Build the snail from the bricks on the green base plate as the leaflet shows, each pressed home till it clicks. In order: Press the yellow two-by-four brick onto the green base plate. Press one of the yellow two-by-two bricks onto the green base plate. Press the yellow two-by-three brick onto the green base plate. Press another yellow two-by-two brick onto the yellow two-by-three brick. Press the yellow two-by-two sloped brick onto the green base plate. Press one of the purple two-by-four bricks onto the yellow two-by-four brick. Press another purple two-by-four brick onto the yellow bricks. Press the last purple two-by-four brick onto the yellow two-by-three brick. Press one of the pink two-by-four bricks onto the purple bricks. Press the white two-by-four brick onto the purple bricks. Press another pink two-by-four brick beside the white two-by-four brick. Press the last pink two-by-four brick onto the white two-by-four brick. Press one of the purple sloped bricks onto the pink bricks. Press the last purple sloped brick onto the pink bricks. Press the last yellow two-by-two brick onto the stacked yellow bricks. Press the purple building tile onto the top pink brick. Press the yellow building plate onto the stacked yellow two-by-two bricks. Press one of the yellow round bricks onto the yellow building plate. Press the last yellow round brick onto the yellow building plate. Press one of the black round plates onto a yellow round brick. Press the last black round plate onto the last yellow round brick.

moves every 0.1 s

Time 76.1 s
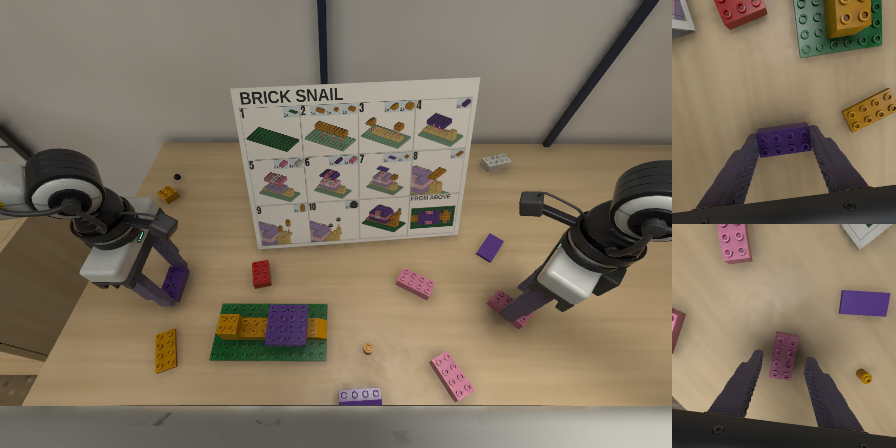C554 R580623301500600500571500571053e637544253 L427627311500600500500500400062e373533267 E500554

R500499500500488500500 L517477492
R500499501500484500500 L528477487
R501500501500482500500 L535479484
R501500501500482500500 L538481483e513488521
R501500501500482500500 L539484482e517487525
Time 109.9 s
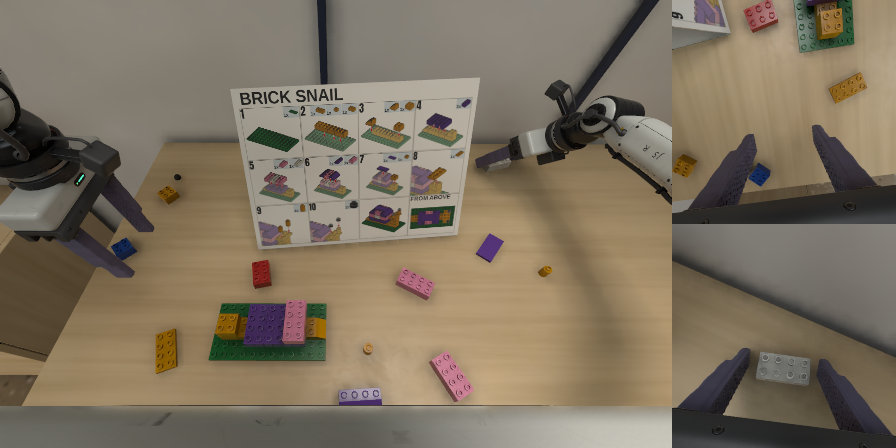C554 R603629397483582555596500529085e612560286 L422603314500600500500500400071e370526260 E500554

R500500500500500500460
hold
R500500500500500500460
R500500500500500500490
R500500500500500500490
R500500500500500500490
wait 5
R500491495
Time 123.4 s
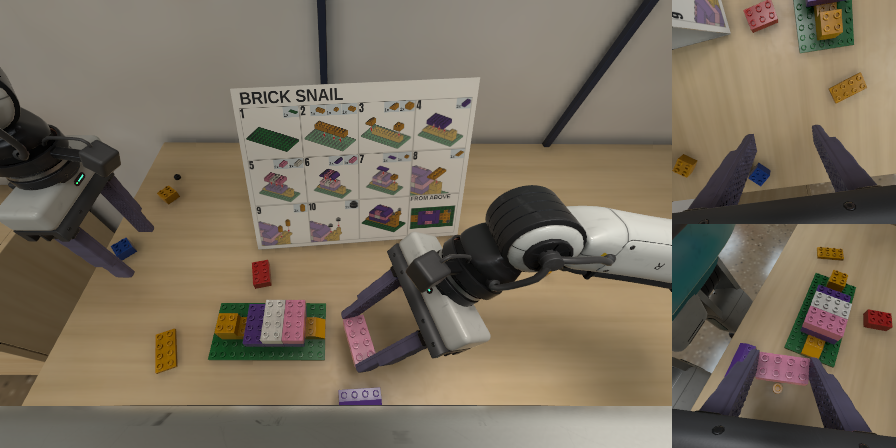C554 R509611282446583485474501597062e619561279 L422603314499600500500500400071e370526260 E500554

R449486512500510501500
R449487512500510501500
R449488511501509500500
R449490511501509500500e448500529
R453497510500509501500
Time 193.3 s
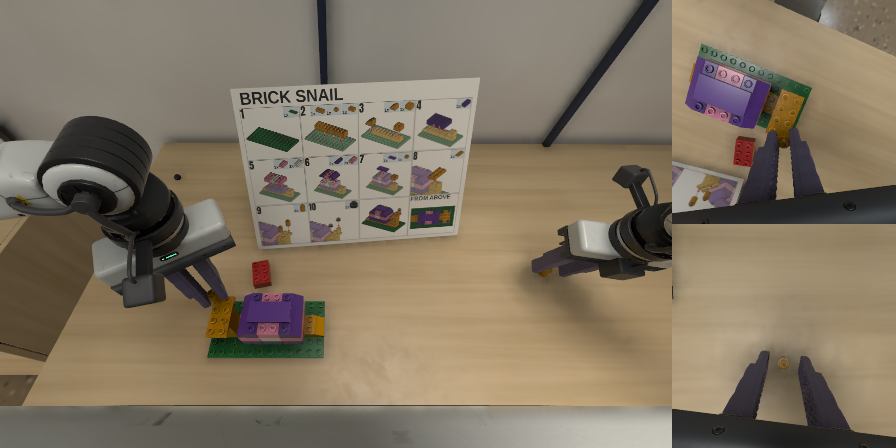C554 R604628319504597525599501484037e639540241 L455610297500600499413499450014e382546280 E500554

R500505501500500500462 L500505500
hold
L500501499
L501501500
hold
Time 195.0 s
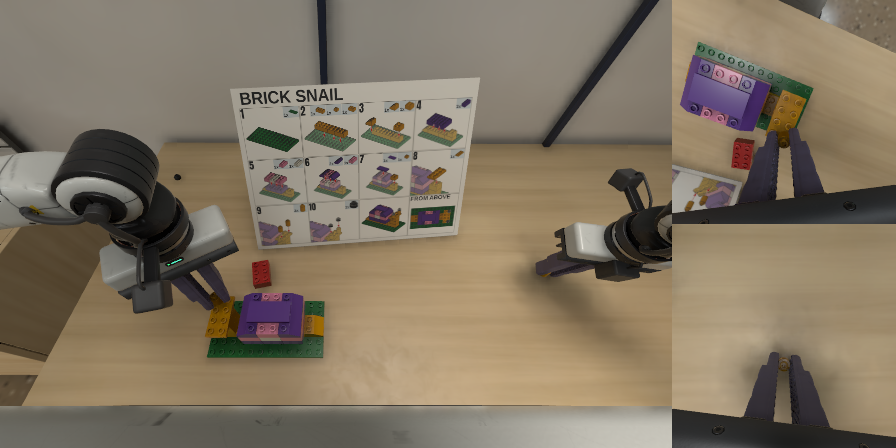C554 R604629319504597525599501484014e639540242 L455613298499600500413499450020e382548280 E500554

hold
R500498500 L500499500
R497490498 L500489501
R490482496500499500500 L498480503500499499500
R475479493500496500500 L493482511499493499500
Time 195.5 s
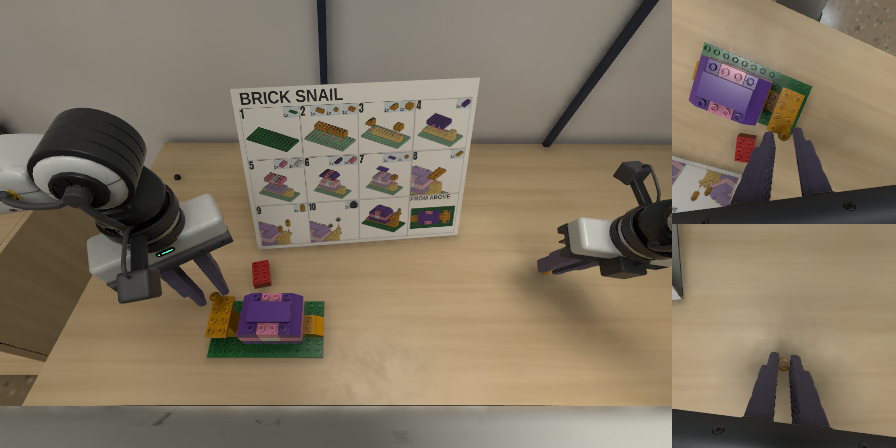C554 R601624318503597526599501485014e639539241 L454607299500600500414500448023e381546280 E500554

R460481490500492500500 L487489521499487499514
R452484489500489500500 L486496523498484499500
R449488489500488500500e496504524 L487500521498482499500
R448490489500487500500 L488502520499482499500
R448490489499487500500 L488502521500482499500
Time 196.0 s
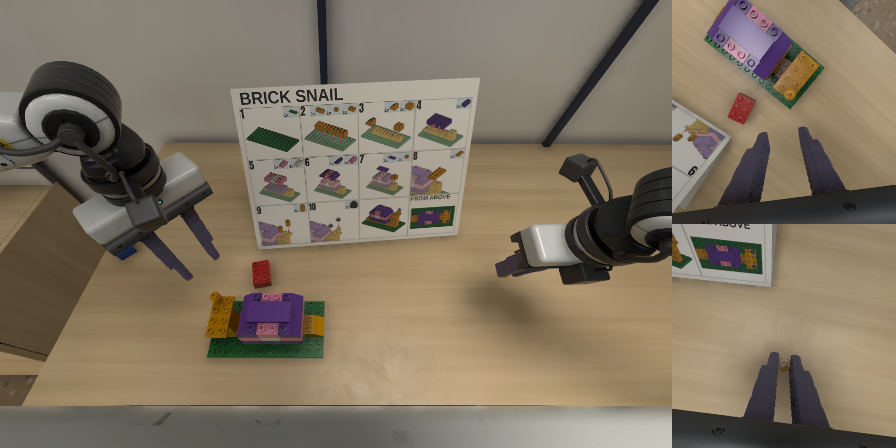C554 R574616312498596527600500506014e637541251 L447606310503600497435500424037e379544277 E500554

R448491488499487500500 L488503521499482499500
R447490489500487500500 L488504521499482498500
R447490489500487501500 L488504520500482498500
R448490489499488501500e473506546 L488503520500482499500
R448490489500488500500e467504548 L488504521500482499500e499498500
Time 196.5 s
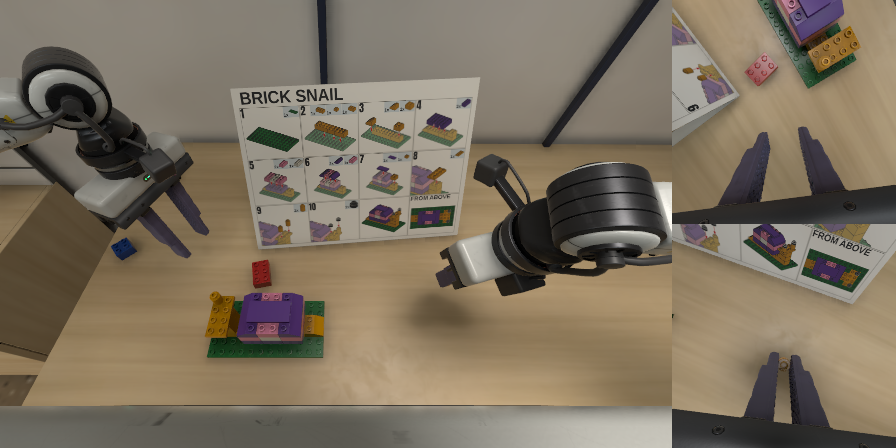C554 R545611306492597525595500530014e626546275 L440608322507600497465500406037e378545275 E500554

R448491489500487500500e460504547 L488504521500482498500
R448491488500487500500e456503544 L488503521500482498500
R448490488500487501500 L488504520500482498500
R448490489499487501500 L489504521500482498500
R448490489499488501500 L488504521500482498500
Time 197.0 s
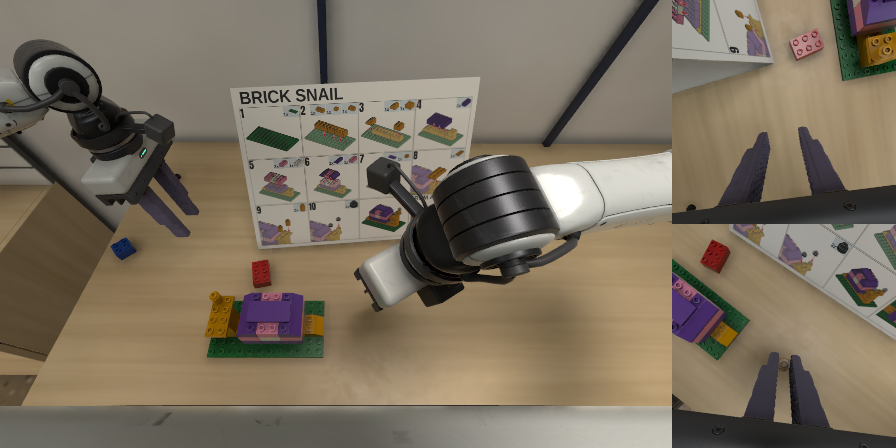C554 R516605300486597522585500552014e601548298 L434610333512599499499499400037e378545275 E500554

R448490488500488500500 L488504521501482498500
R448490488500487501500 L488504521501482499500
R448490489500487501500 L488504521501482499500
R448490489500487501500 L489504521501482498500
R448490488500487501500 L488504521501482498500
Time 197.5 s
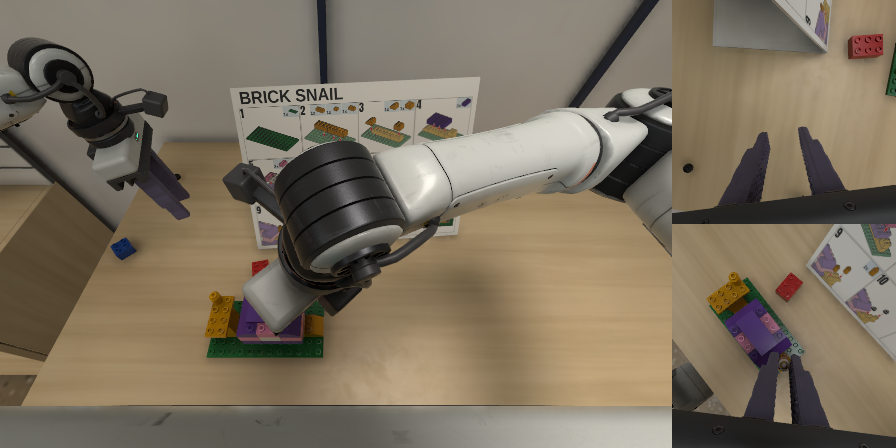C554 R487600293482597518570500571014e571546308 L427612345514599504533499406037e379546277 E500554

R448490488500487501500 L487503521501482498500
R448492489500488501500 L488503522502482499500
R448495489500488501500 L488504522502482499500
R453501490500489501500 L487504521501483499500
R460508491501491501500 L487503521502482499500
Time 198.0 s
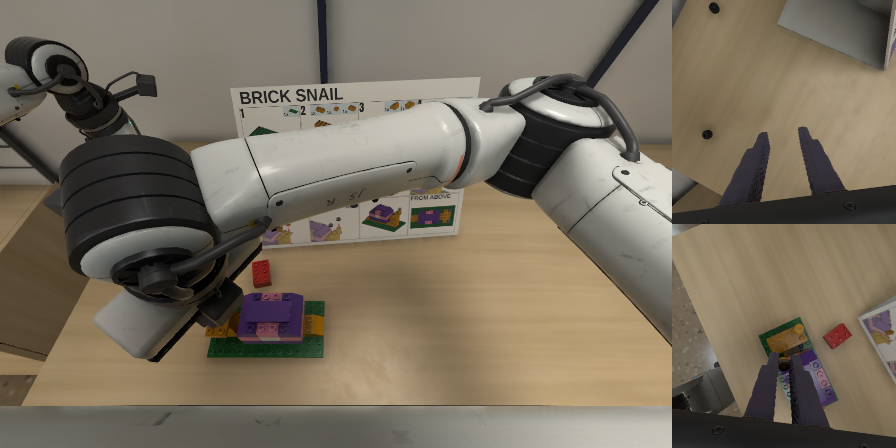C554 R460598287479597513553500585014e545543307 L420614357515598511563499422037e382547279 E500554

R473514494501494501500 L488503522502482499500
R485516497 L487504522502482499500
R494512500 L487504522502482499500
R499506500 L487504521502482499500
L487504521502482499500
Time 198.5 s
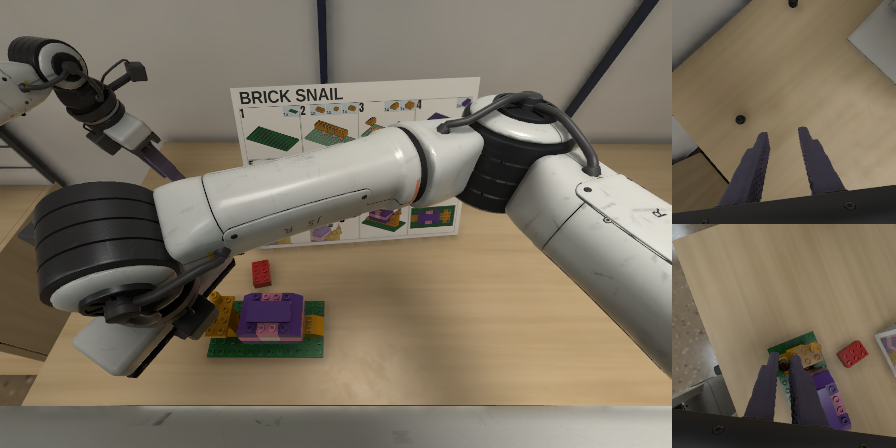C554 R454603286478597513550500587014e539545305 L413616368512598518586499448037e385548283 E500554

L488505521502482499500
L487505521502482500500
L487505521502483500500
L487506520503485500500
L489506518502487500500
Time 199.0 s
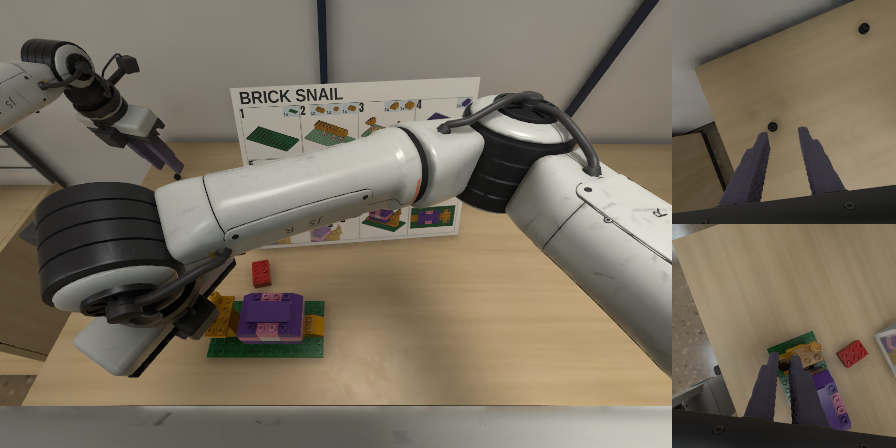C554 R454603286478597513550500587014e539545305 L406619379506597524597500478037e391550288 E500554

L492507514501491500500
L494507512
L496505506501499501500
hold
L499500500
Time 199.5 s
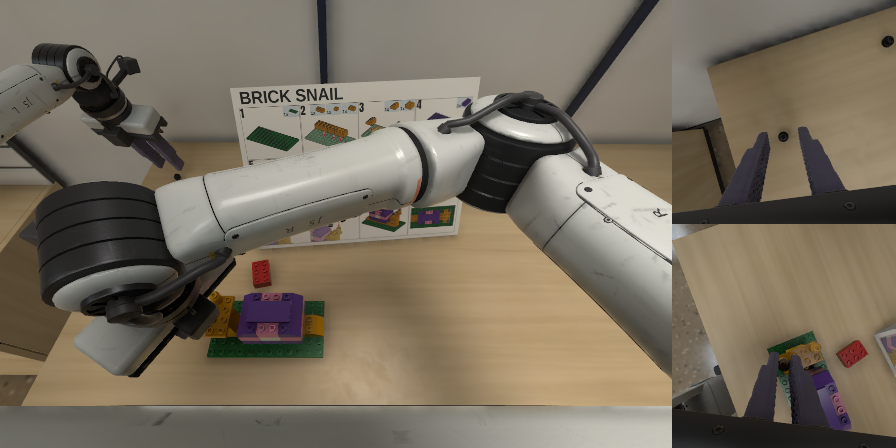C554 R454603286478597513550500587014e539545305 L404622383504597526599500483037e395551291 E500554

hold
R500501501 L500502500
R500507502 L499509501
R499512502499500501500 L499517503
R499514502 L499519503
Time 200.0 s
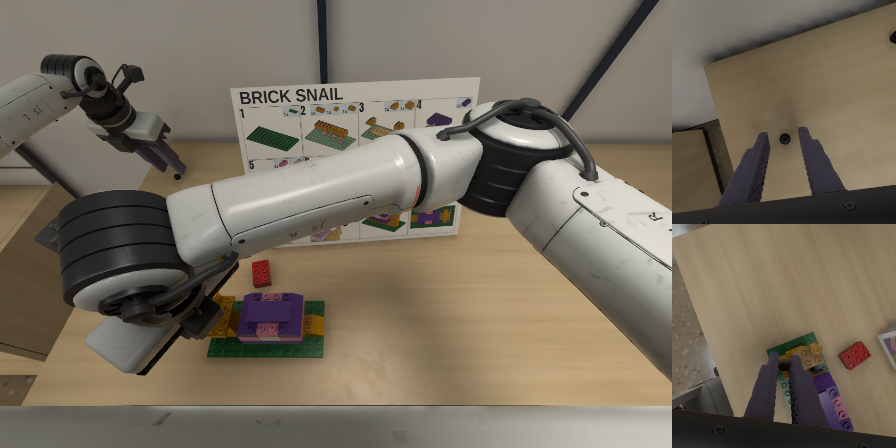C554 R454606286477597512550501587014e539547305 L403626384504597526599500483037e396552292 E500554

R500514501 L500515503
R500510500 L500510502
R500506500 L501506501500500500463
R500503499 L500503500
hold
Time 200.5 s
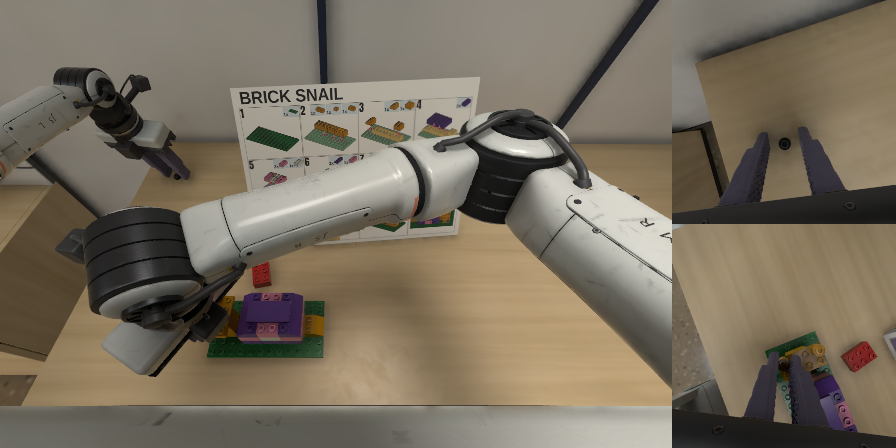C554 R454611287477596512550501587014e540549305 L403631385504597526599500483035e399554293 E500554

R501501499
R501500501
R500500501
R499500501
R499500499
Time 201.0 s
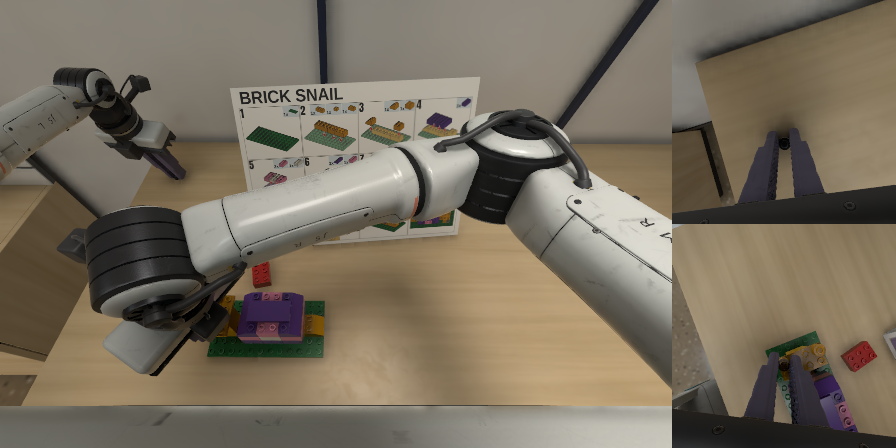C554 R454611287477597512550501587014e540549305 L403631385504597526599500483015e398554293 E500554

R499501499
R500503499
R500505500
hold
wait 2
R500501500
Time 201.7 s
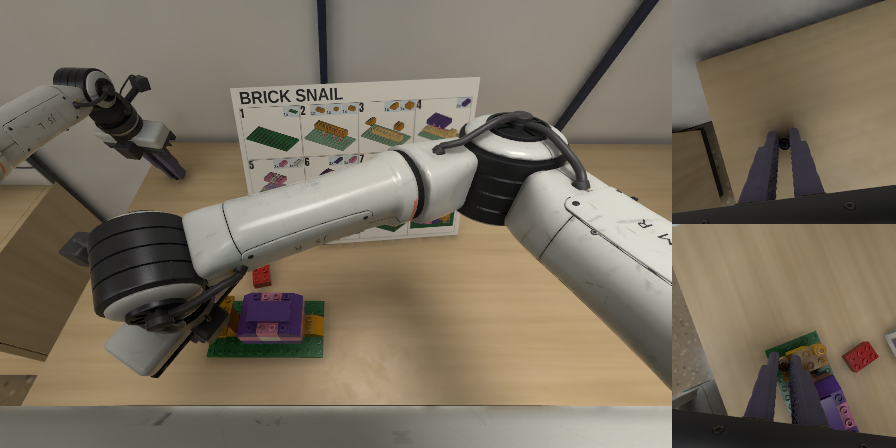C554 R454612287477596512550501587014e540550305 L403631385504597526599500483015e398554293 E500554

R500501500500500499510
R500501500500500499509
hold
hold
hold
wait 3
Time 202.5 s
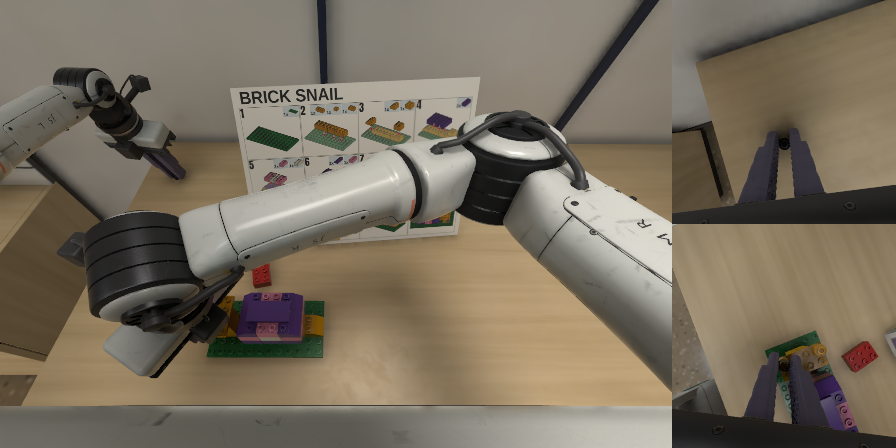C554 R454612287477597512550500587014e539549305 L403631385504597526599500483015e398554293 E500554

hold
hold
R500498500 L500498500
R501489500 L502490496
R504479501 L504481490500502500500
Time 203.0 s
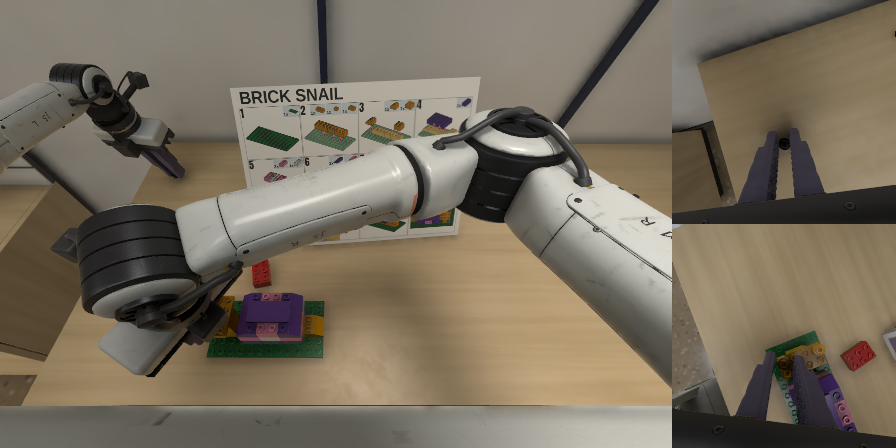C554 R455609286477597512550501587023e540548305 L404628384504597526599500483015e397554292 E500554

R520478504499500499500 L511479479500508499500
R537483507498500497540 L518482470499514499500
R547489508498500496540 L522485465499517500500e474491476
R551494508498499495540 L523488463499518500500
R552497509497500495540 L524490462499519499500
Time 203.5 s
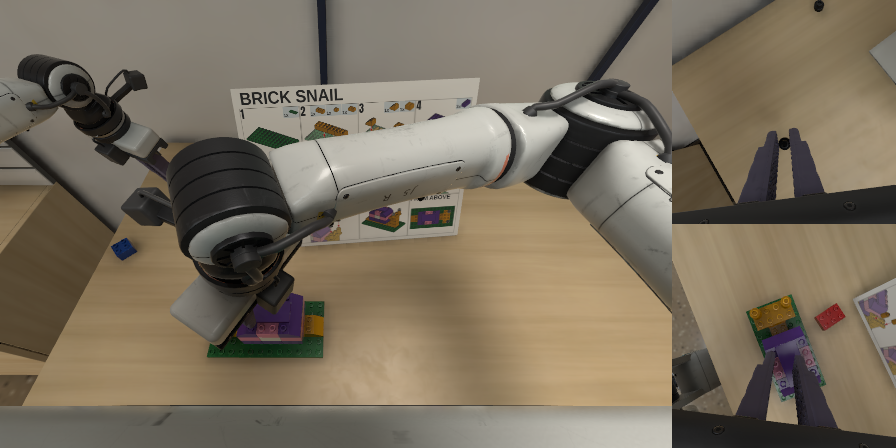C554 R476602290483598509549501587031e556545309 L414619367510596524590501457015e383550281 E500554

R552499509497500495540 L524491462499519499500
R553500508497500495538 L524491463499519499500
R553500508497500494500 L525490462499519499500
R552499509497500494500 L524490462499519499500
R552499509497500494500 L524491462499519500500
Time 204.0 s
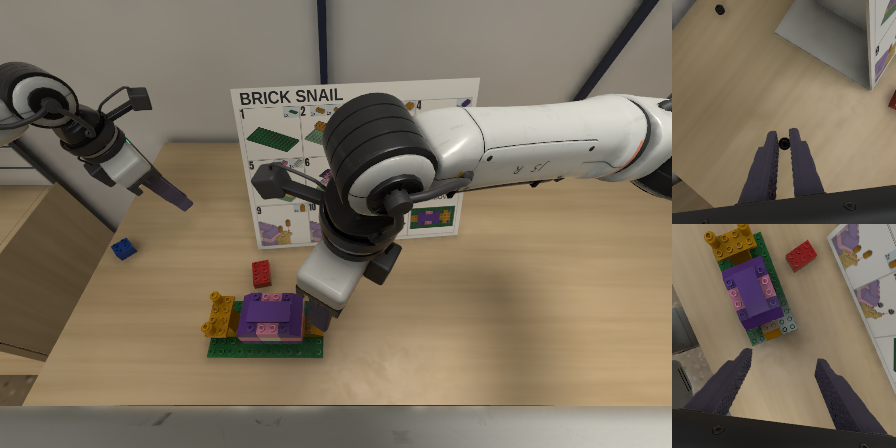C554 R505601295491600504550501587080e582544307 L427614346519596519570501428015e375547270 E500554

R553500508497500495500 L524491462499519500500
R552501508498500495500 L524491463499519500500
R545502507498500495500 L523491463499519499500
R537504506498500496500 L523491462499518499500
R526505505499500497500 L523491462499518500500
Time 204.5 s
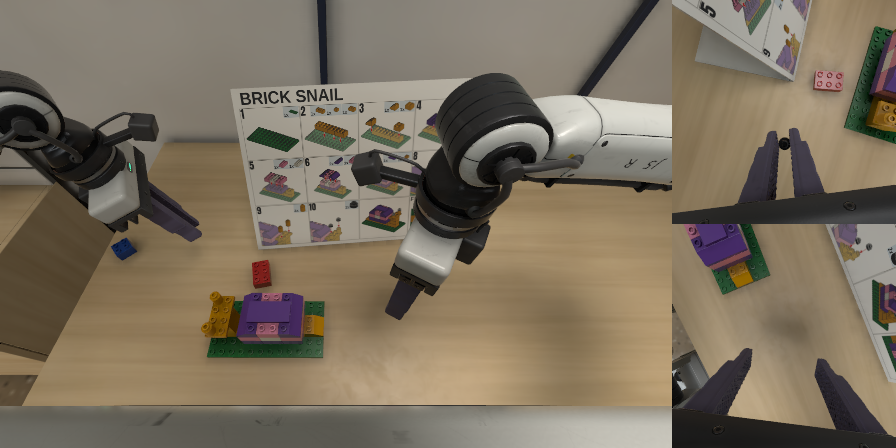C554 R529602299498600500550501587080e604543297 L440609325524596511540501409015e372545264 E500554

R516506503 L523491462499519500500
R507504501 L522491463499519500500
L522492463499518499500e500496500
L521493466500516499500e500494501
L519495469500514500500e501498503
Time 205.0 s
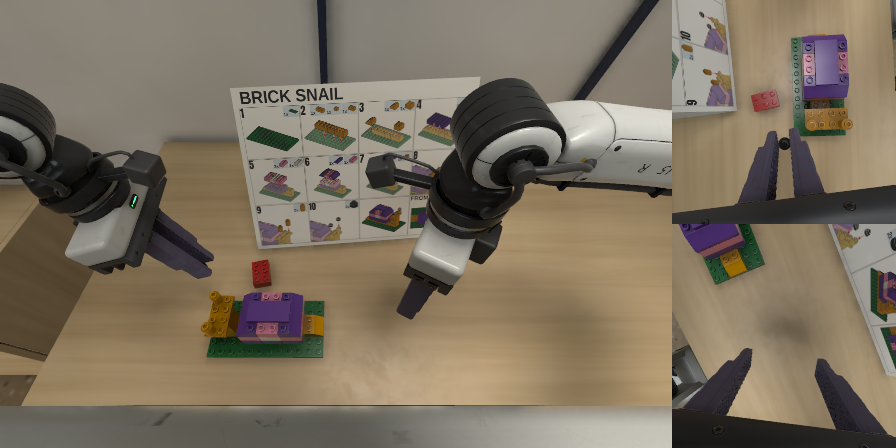C554 R532603299499600500550500587080e607543295 L451604307526596504511501401015e371543263 E500554

L515499475499510500500
L512502480499506500500
L507503488
L503502496
hold
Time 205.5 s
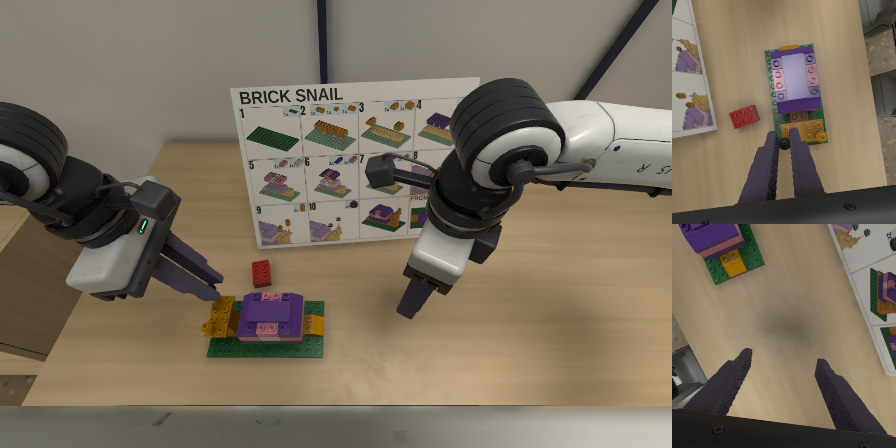C554 R532603299500600500550500587080e607543295 L456605298526597501501500400015e372544264 E500554

hold
hold
L499504499
L499508497
L500507498
L500505500
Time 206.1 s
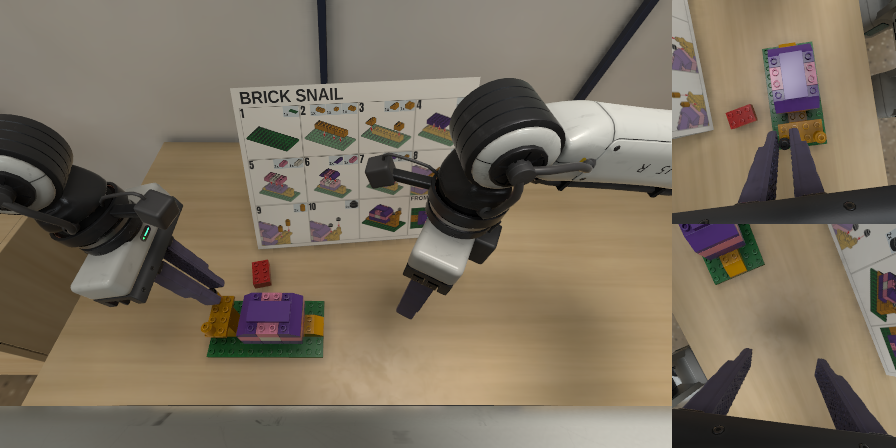C554 R532603299500600500550500587080e607543295 L456607298526597501501500400015e372545264 E500554

L500502500
L500501499
L501500500
hold
L500500501
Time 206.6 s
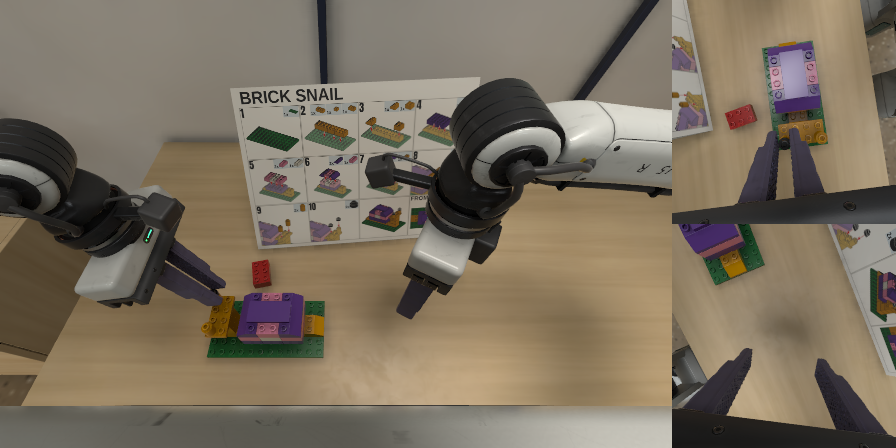C554 R532603299500600500550500587080e607543295 L456608298526597501501500400015e372545264 E500554

L499500501
L499500500
L499501499
L500503499
L500504500
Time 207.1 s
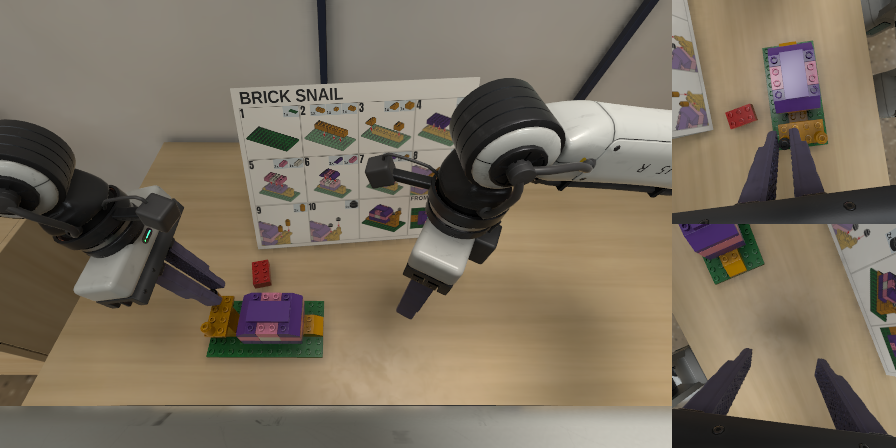C554 R532603299500600500550500587080e607543295 L456608298526597501501501400015e371545263 E500554

L501504500
hold
hold
L500501500
L500500500500501500510
L500500500500501500509
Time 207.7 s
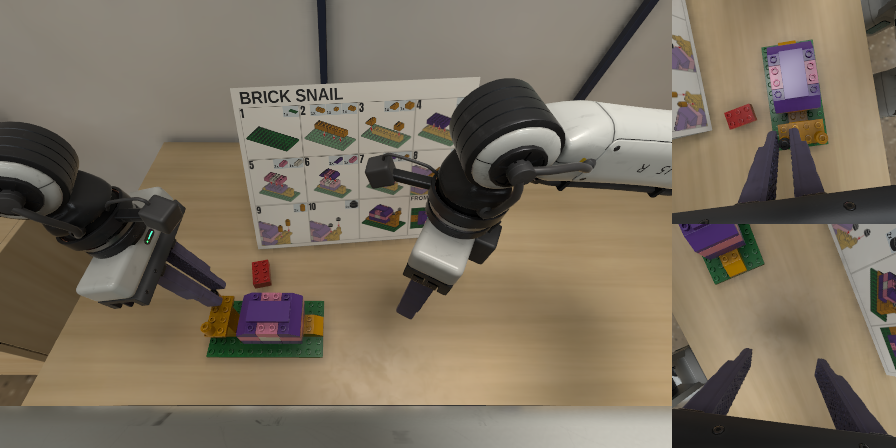C554 R532603299500600500550500587080e607543295 L456609298526597500500500400015e372545264 E500554

hold
hold
L500498500
L500489500
L497480503500499499500
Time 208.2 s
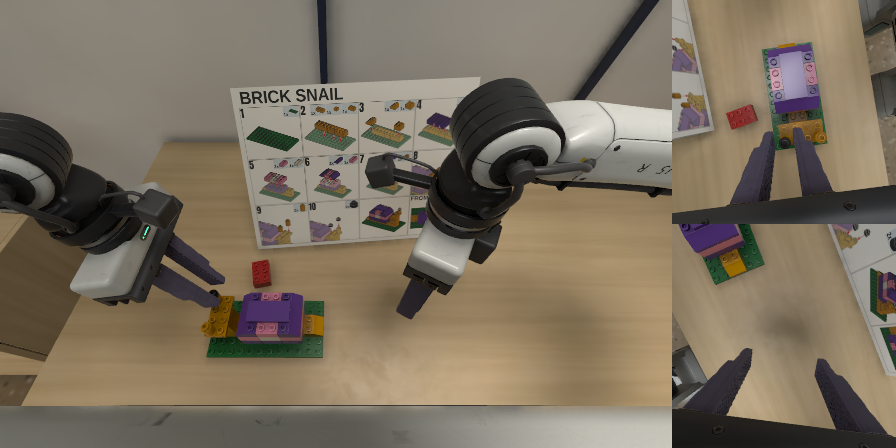C554 R532603299500600500550500587080e607543295 L456605298526597501500501400024e372545264 E500554

L486478513500496499500
L474482525500493498514
L467490533500490497500
L466496537500488496500
L469499541500487496500
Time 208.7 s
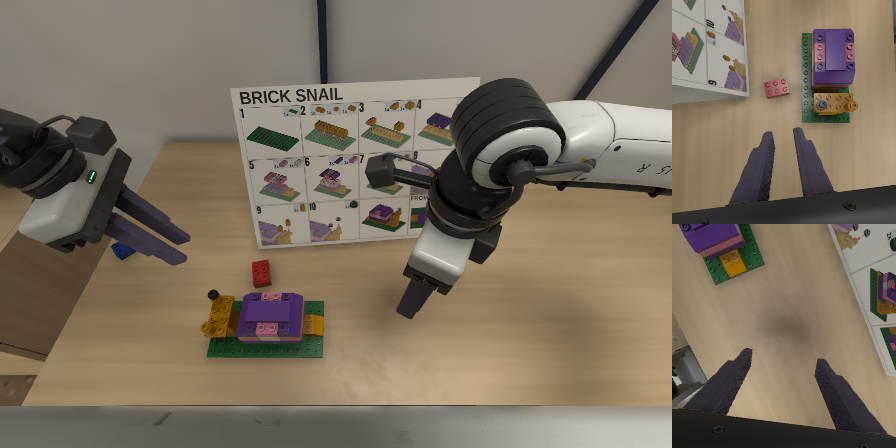C554 R532603299499600500550500587080e607543295 L441599314531595505517500401036e368541257 E500554

L474500545501487496500
L480500549502487497500
L486500551502487497500e507501518
L490500553502486497500
L493499554502486497500
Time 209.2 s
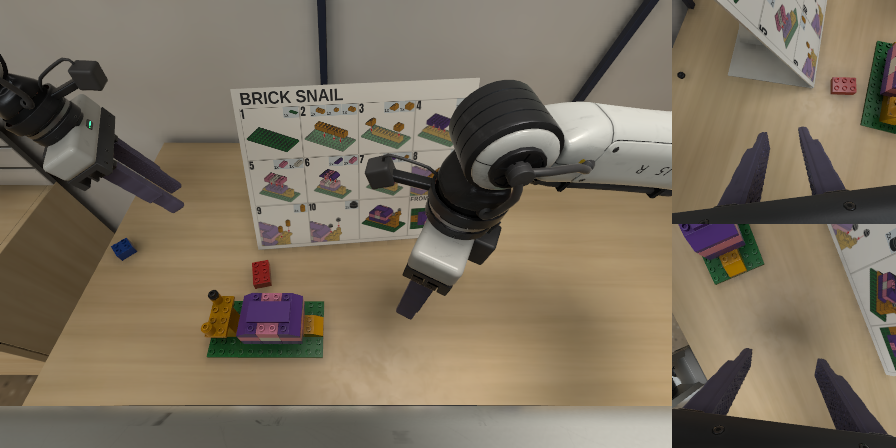C554 R532604299500600500550500587080e607543295 L432599341535592515541499409038e371543264 E500554

L495500554503487497500
L496499554503487497500
L496499554503486497500
L496499555504486497500
L497500555504487497500
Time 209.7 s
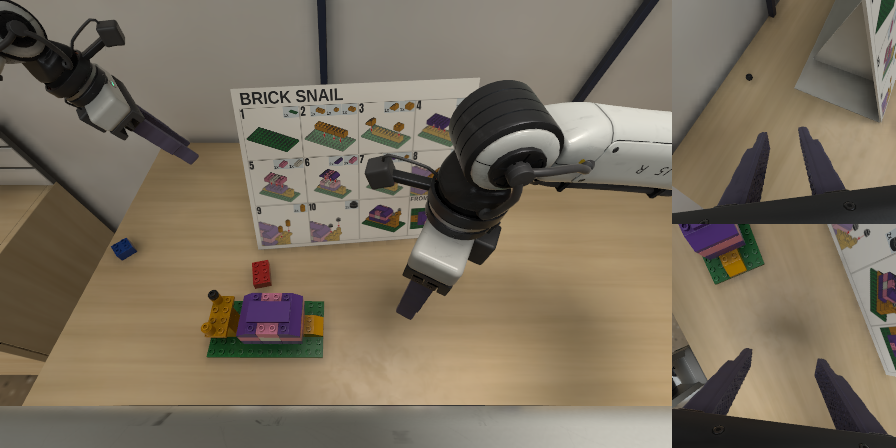C554 R532604299500600500550500587080e607543295 L429599370536589528562499422038e381545279 E500554

L499501554504487498500
L502504554504486498500
L507508553504486498500
L516515547504486498500
L525522538504486498500
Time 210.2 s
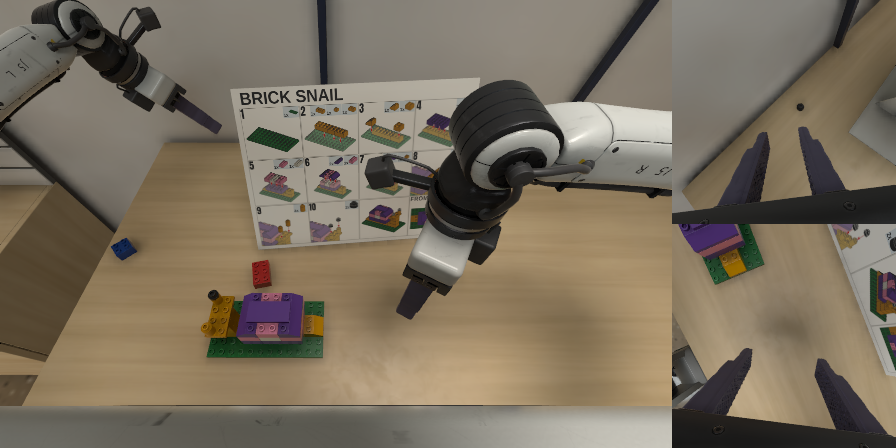C554 R532604299500600500550500587080e607543295 L433604397532586541580499440038e398547294 E500554

L532528525504486499500
L536531515505487499500
L535529509505489499500
L529526506503492499500
L519520504502496499500
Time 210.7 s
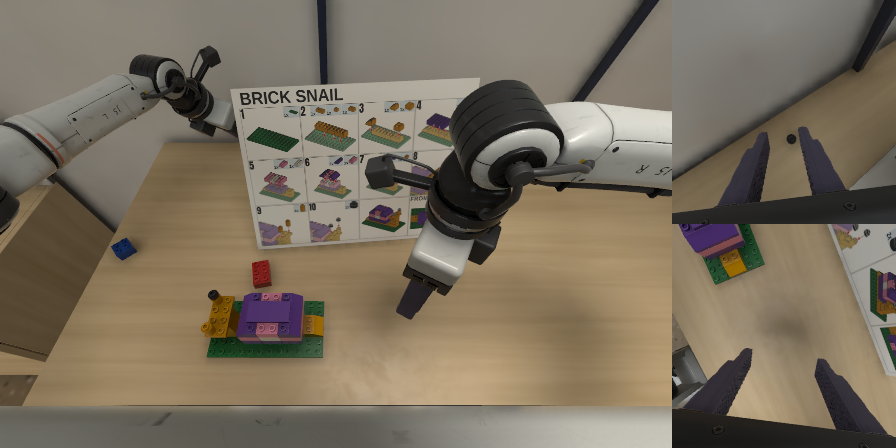C554 R532604299500600500550500587080e607543295 L449619404525582551590500456038e407555298 E500554

L510514503
L505507502
L502502501500500500500
hold
hold
L501507502
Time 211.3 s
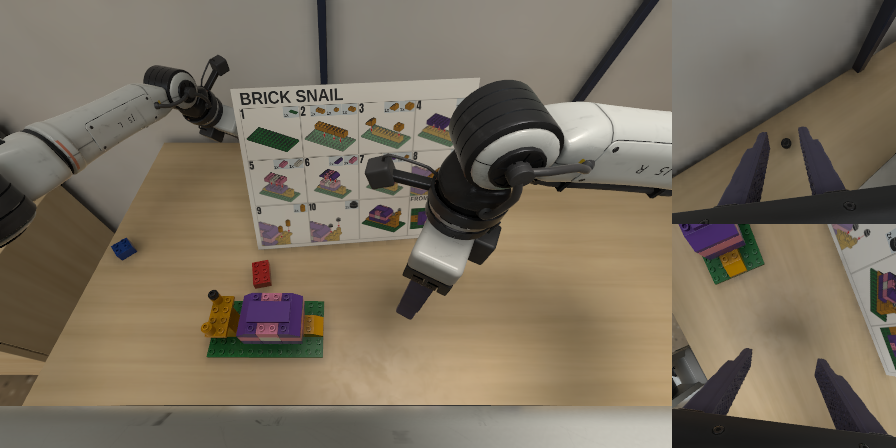C554 R532604299500600500550500587080e607543295 L451622405525582552590500457038e410557299 E500554

L503516504
L504518504
L502515504
L501511503
L501506502
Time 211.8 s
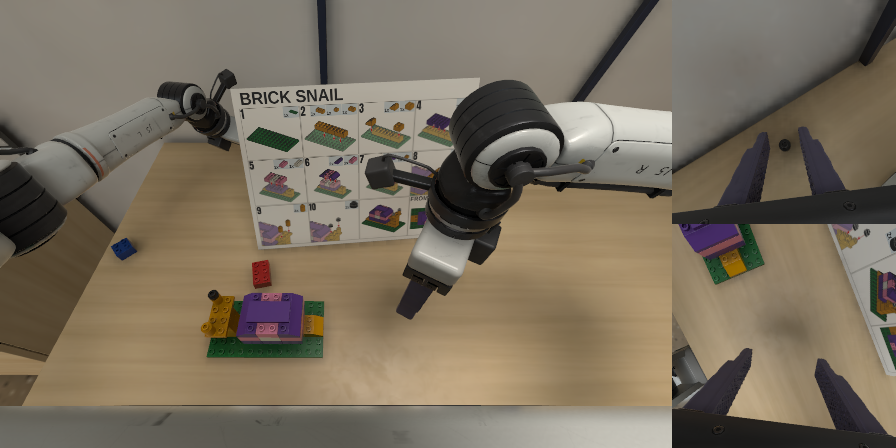C554 R532604299500600500550500587080e607543295 L452629407525582552590500457038e416560301 E500554

L500502501
hold
hold
L500500500500500500462
hold
hold
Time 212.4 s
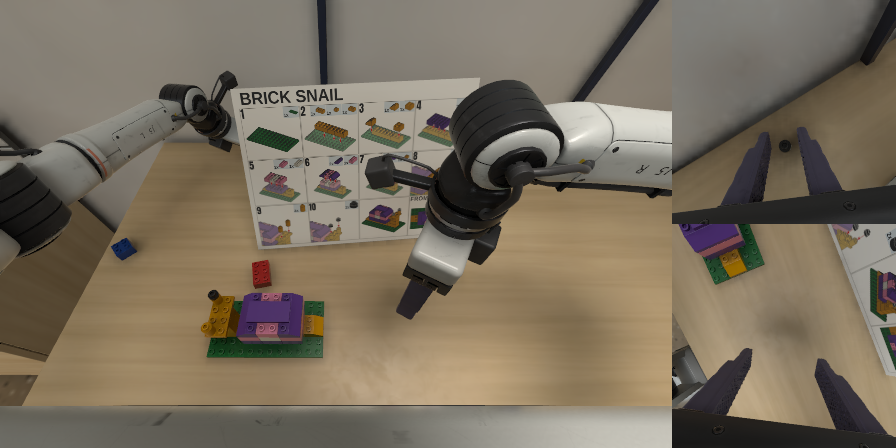C554 R532604299500600500550500587080e607543295 L452630407525582552590500457023e416560301 E500554

hold
hold
hold
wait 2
L498490496
L495481489500502500500
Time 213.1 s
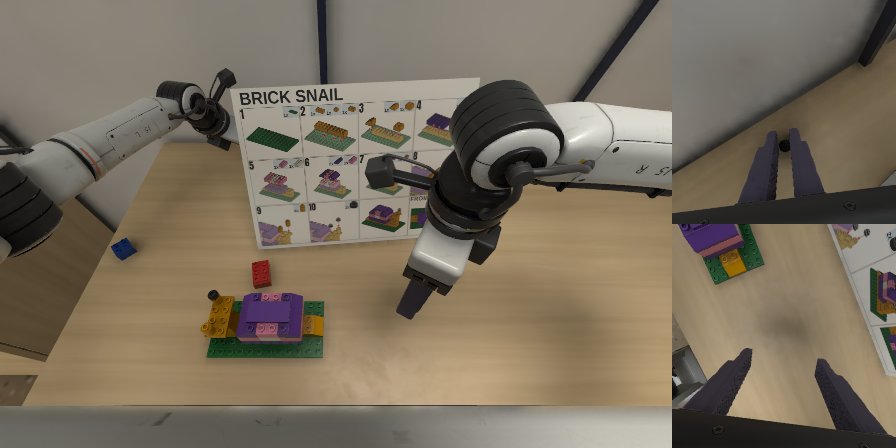C554 R532604299499600500550500587080e607543295 L451627406525582552590500457015e414560300 E500554

L489478477500507500500
L485481466500513500500e456491480
L484485460499517499500
L486488458499519499500
L491489456499519500500
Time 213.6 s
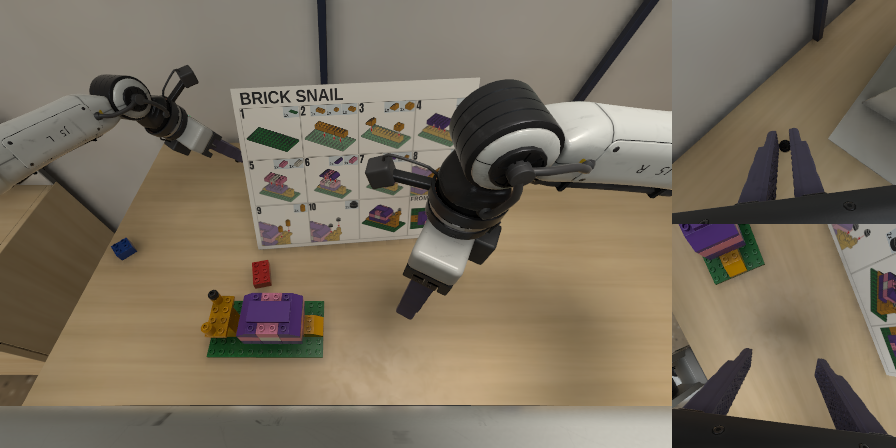C554 R532604299499600500550500587080e607543295 L444618386537582544576501435015e393556289 E500554

L495489454499519500500
L500489454499519499500
L503489454499519499500
L505489453499519500500
L506489452499520500500
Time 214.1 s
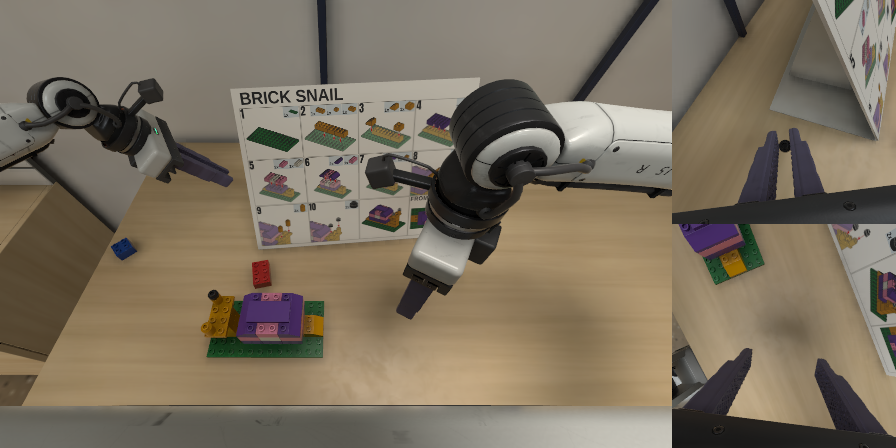C554 R532604299499600500550500587080e607543295 L444613364549582530552501415015e380553275 E500554

L508488453499520499500
L509488454499519499500
L509489453499519500500
L508489453499519500500
L508489454499519499500
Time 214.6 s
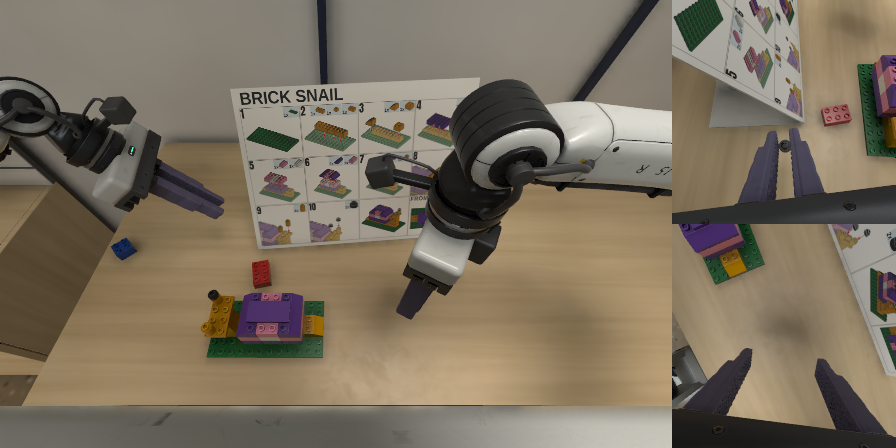C554 R532604299499600500550500587080e607543295 L448606338556582511519500402015e373550265 E500554

L508488454499519499500
L508488453499519499500
L508488453500519500500
L508489453499519500500e495491491
L507489453499519499500
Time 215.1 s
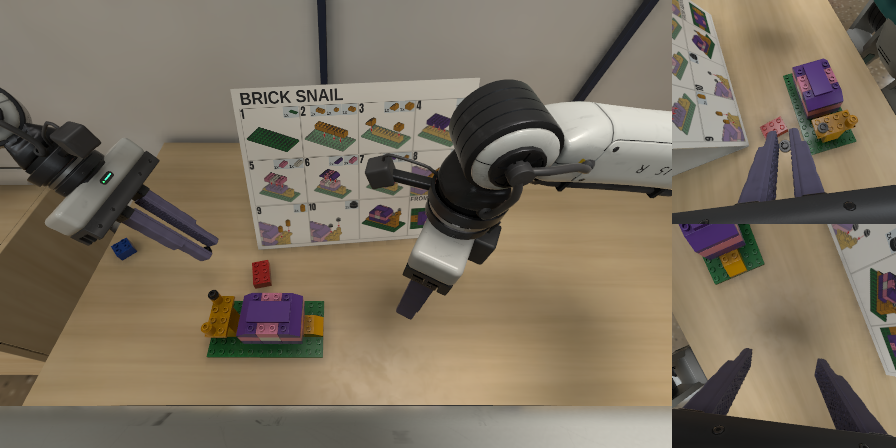C554 R532604299500600500550500587080e607543295 L453600313556582492485500401015e370546258 E500554

L506491453499519499500
L506494453499519500500
L506499458499517500500
L506505463499515500500
L504511474499510500500
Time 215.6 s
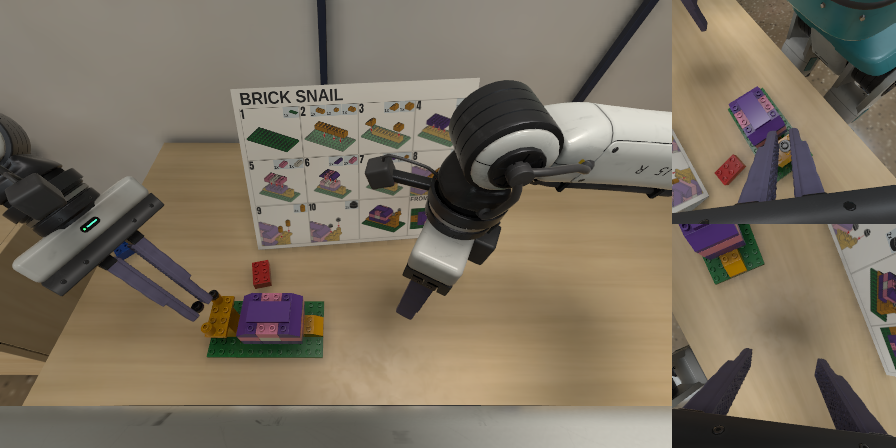C554 R532604299500600500550500587080e607543295 L456599287550582472452500412015e368545254 E500554

L501515485500505500500
L500511493
L500505498
L501502500
hold
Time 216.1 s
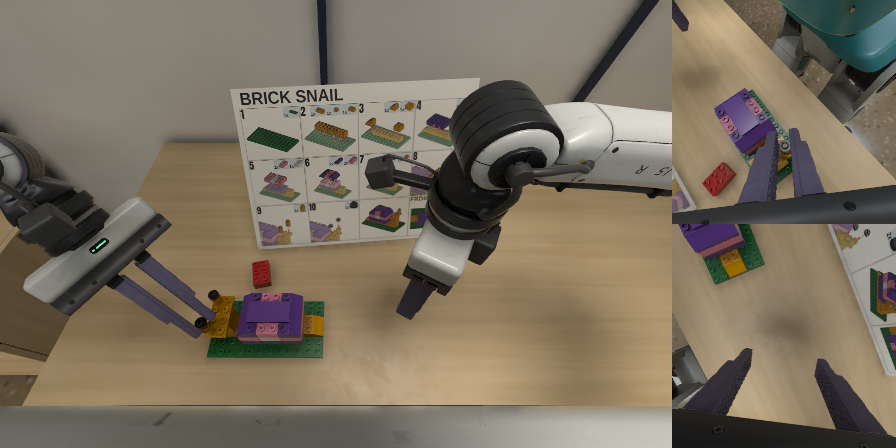C554 R532604299500600500550500587080e607543295 L457603285549582471450500413015e368545253 E500554

hold
hold
L500505500
L500510500
L500509500
L500505501
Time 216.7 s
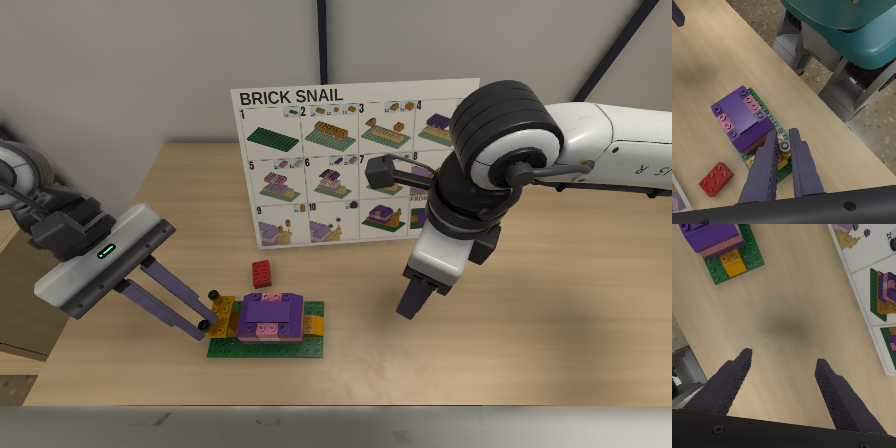C554 R532604299500600500550500587080e607543295 L457606285549582471450500413015e368546253 E500554

L500503500
L500501499
hold
L501501500
L500501501
